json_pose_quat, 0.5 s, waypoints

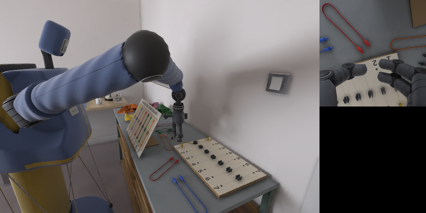R 728 -119 128, 1 0 -100, 10 100 0, 22, tips 0 -23 159, 15 21 160, -15 21 160. Base. Camera 519 -889 566, 13 95 -29, 99 -14 -1
{"arm": {"position": [0.728, -0.119, 0.128], "rotation": [0.005, 0.050, 0.999, -0.001], "gripper": 0.022, "thumb": [0.000, -0.023, 0.159], "index": [0.015, 0.021, 0.160], "middle": [-0.015, 0.021, 0.160]}, "base": [0.000, 0.000, 0.000]}

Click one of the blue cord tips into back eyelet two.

{"arm": {"position": [0.678, -0.149, 0.131], "rotation": [0.001, 0.406, 0.914, 0.000], "middle": [-0.015, 0.022, 0.160]}, "base": [0.000, 0.001, -0.001]}
